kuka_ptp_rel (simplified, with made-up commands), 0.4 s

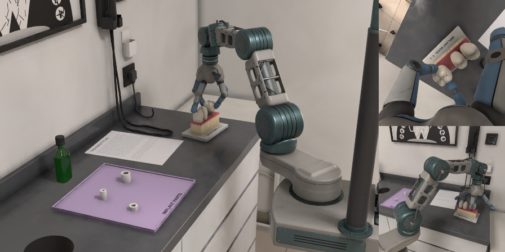R joints 35 9 28 76 1 76 -34, 511 -407 107, 0 0 -100, 98 -20 0, 35, tips 0 -25 156, 124 0 137, 0 29 156, -126 0 136. Torso joints 585. Camera -51 1443 837, 30 -87 -39, -95 -33 -1

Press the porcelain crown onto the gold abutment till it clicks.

PTP_REL {A1 0.06, A2 -0.09, A3 0.12, A4 -0.76, A5 0.03, A6 0.67, A7 0.00}
GRIP(46.4)
SET_thumb({thumb_x 0.0, thumb_y -32.1, thumb_z 12.0})
SET_index({index_x -1.4, index_y 0.0, index_z 1.6})
SET_middle({middle_x 0.0, middle_y 45.1, middle_z 24.6})
SET_ring({ring_x -0.1, ring_y 0.0, ring_z 0.9})
